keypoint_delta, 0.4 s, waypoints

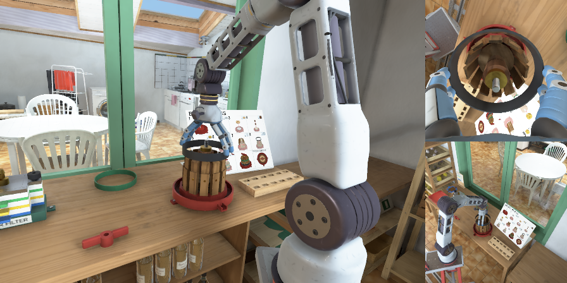R -5 250 792, 1 100 0, -89 1 46, 126, tips 19 -84 141, 18 85 140, -18 84 140, -18 -85 140. Camera 437, 2 28 96, 100 -7 0

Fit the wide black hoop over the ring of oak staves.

R501530499498501500498500500t499537509i500442509m500443509r500558509
